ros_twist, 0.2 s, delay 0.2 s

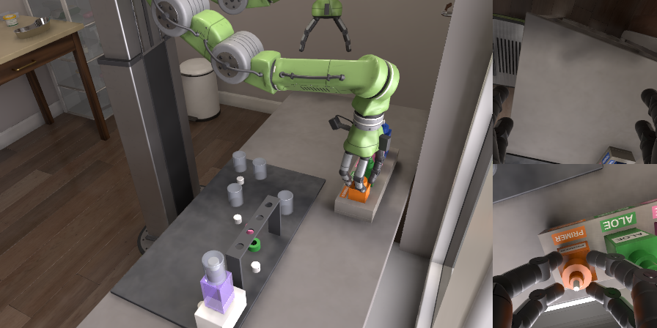R 618 -292 840, 0 0 -100, 39 92 0, 22, tips 18 -19 147, 18 19 147, -18 19 147, -18 -20 146. L 427 233 945, 3 -17 -99, 99 17 0, 126, tips 18 74 147, 18 -74 147, -18 -74 147, -18 74 147. Base. Camera 662 -1070 1453, -31 74 -59, 94 34 -6

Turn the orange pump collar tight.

right_twist: {linear: {x: 0.001, y: 0.000, z: 0.033}, angular: {x: 0.00, y: -0.02, z: 0.00}}
right_gripper: {position: 0.022}
right_thumb: {thumb_x: 0.000, thumb_y: 0.000, thumb_z: 0.000}
right_index: {index_x: 0.000, index_y: 0.000, index_z: 0.000}
right_middle: {middle_x: 0.000, middle_y: 0.000, middle_z: 0.000}
right_ring: {ring_x: 0.000, ring_y: 0.000, ring_z: 0.000}
left_twist: {linear: {x: 0.000, y: 0.000, z: 0.000}, angular: {x: 0.00, y: 0.00, z: 0.00}}
left_gripper: {position: 0.126}
left_thumb: {thumb_x: 0.000, thumb_y: 0.000, thumb_z: 0.000}
left_index: {index_x: 0.000, index_y: 0.000, index_z: 0.000}
left_middle: {middle_x: 0.000, middle_y: 0.000, middle_z: 0.000}
left_ring: {ring_x: 0.000, ring_y: 0.000, ring_z: 0.000}
cmd_vel: {linear: {x: 0.000, y: 0.000}, angular: {z: 0.00}}
